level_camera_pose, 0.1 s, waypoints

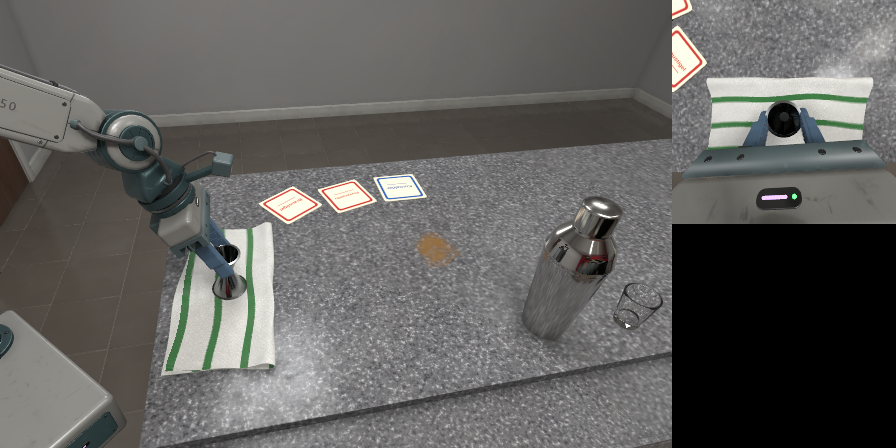R -158 450 474, 39 92 9, 22 0 -98, 42. Camera 518, 2 63 78, 100 -3 0
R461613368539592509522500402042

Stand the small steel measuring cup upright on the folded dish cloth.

R461613369539592508522499402032
